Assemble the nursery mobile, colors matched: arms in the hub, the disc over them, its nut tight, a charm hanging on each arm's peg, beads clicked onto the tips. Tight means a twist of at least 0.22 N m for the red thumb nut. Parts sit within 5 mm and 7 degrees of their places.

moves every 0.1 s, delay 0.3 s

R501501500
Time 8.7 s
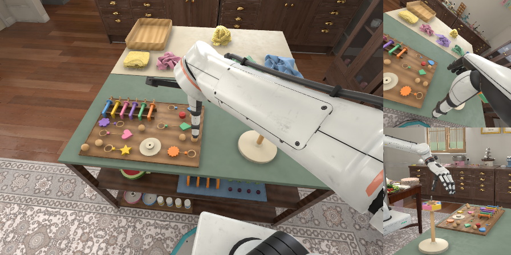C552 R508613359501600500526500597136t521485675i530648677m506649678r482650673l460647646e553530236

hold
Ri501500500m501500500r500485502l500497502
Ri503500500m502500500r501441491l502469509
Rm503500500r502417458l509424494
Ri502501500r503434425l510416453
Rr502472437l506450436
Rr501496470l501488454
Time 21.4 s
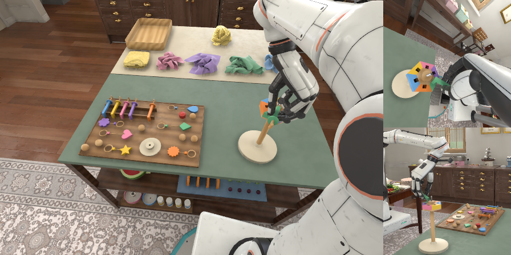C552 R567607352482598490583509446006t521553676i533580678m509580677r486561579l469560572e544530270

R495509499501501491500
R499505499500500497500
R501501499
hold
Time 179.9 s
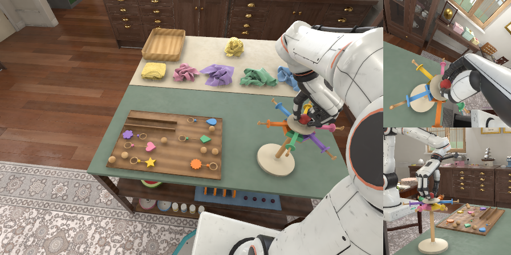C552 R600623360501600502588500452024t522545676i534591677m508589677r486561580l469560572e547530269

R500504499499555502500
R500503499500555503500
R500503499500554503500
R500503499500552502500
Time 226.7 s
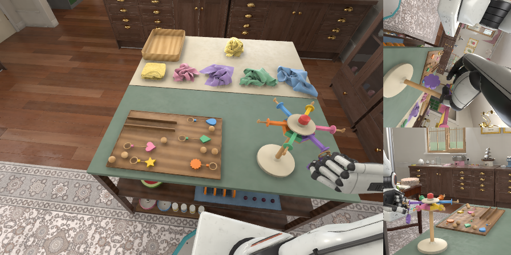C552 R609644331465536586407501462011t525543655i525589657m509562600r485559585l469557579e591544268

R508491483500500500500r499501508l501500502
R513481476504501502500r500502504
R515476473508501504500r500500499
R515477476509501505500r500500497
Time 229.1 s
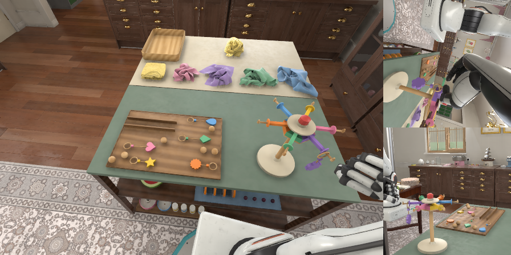C552 R614629319463548580408495460004t525548654i525585657m509562605r486557594l470556584e584539263

Rr500500501l500500501
Ri499502501
hold
hold
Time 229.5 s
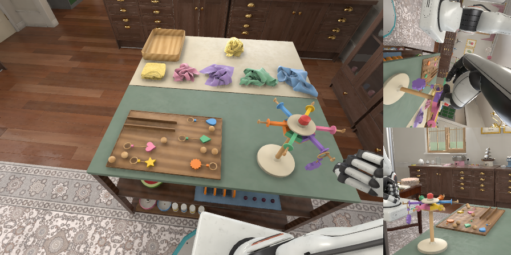C552 R613629320463550578408494460001t524550654i526583656m509562604r486557594l470555584e583538264

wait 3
R500511498500497501500
R500521498500495501500
R499523504500496501500
R496519508
R494512510
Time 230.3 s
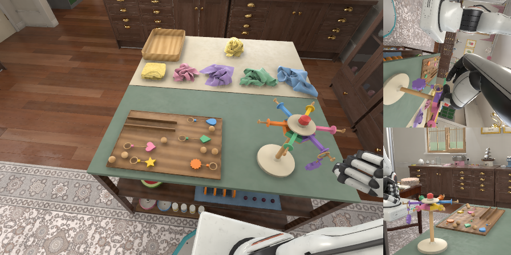C552 R614631319461550578409494458002t524549654i525584657m509562605r486557594l470555585e585539264

R494506510
R495502510
R495500509
R496498506
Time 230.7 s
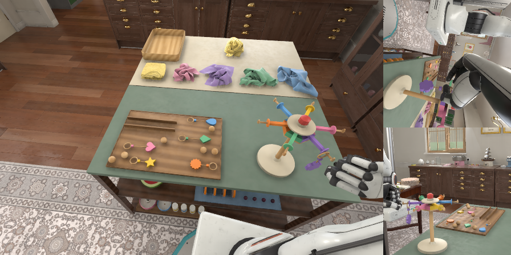C552 R612639322458549576411493455003t524549654i525584657m509562605r486557594l470555585e589543267

R497497504
R498497503
R498497503
R498498502
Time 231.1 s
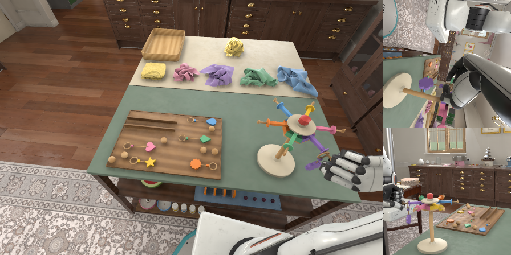C552 R611638326458549576411493455003t524549654i525584657m509562605r486557594l470555585e588542269

R499499502
R499499501
R499500500
hold
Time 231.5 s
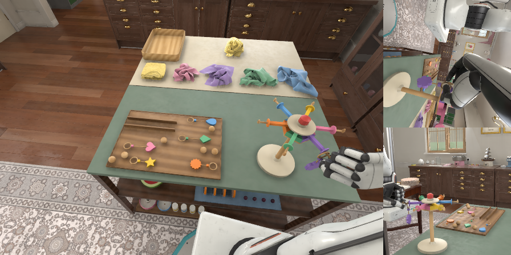C552 R610637327458550576411493455003t524549654i525584657m509562605r486557594l470555585e587542269

hold
R500502499
R500503497
R500504496
R501505496i501500500m499500500
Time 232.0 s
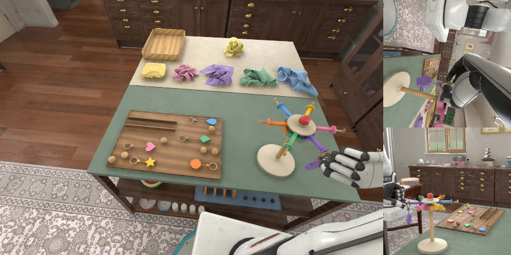C552 R610637328458549576411493455003t524549654i525584657m509562605r486557594l470555585e587541269

R502505493
R504503488
R506494483i499500500m501500500
R507485482500501500500
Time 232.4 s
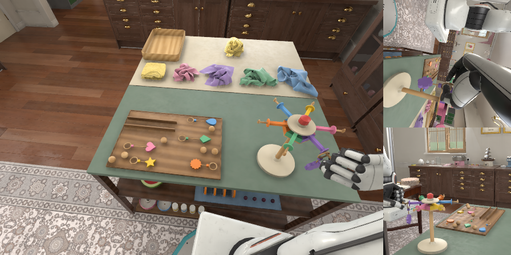C552 R611638326458549576411493455003t524549654i526584657m509562605r486557594l470555585e588542269

R503479489500503499500
R499478498500504499500
R497486501
R499496501500501500500
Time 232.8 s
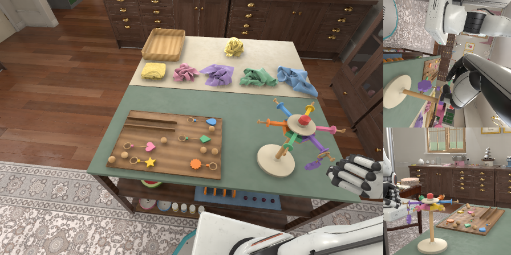C552 R613635320459549577410493456003t524549654i525584657m509562605r486557594l470555585e587541266

hold
hold
R490492500498493498500t500497500i500502499
R479483502497485495500t500495500i499505499
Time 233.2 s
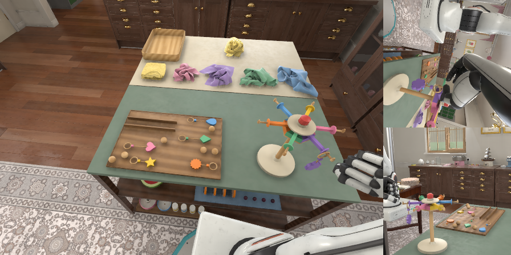C552 R613629319463550578409495460003t524549654i525584657m509562605r486557594l470555585e583538264

R463483514495476492500i499504500
R451489525494470491500
R446495530495468491500
R447499529496468491500
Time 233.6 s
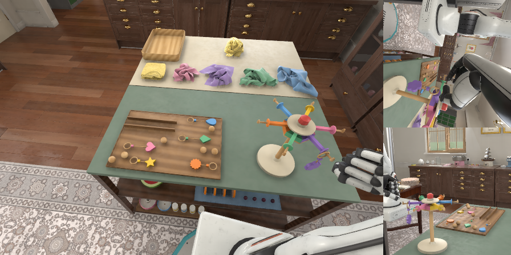C552 R609625319457553573413497451007t524546654i525587656m509562605r486557594l470555585e579537265

R448501529497468491500
R449503528499469491500
R449505526501469491500
R447507525501468491500
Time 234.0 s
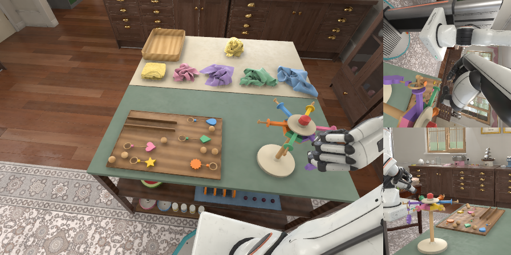C552 R587623330438566543444502417010t524544654i525589657m509562605r486557594l470555585e568534273

R448509523502467491500
R448511521503466492500
R448512519504466492500
R446515517505464493500
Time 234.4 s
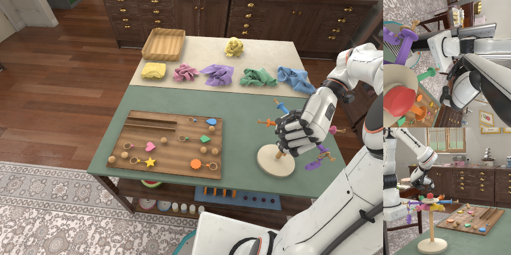C552 R565625340435576511490506401010t524544654i525589657m509562605r486557594l470555585e559535282

R446516515506463494500
R446518512506463494500
R445519509507462495500
R444521507507461495500
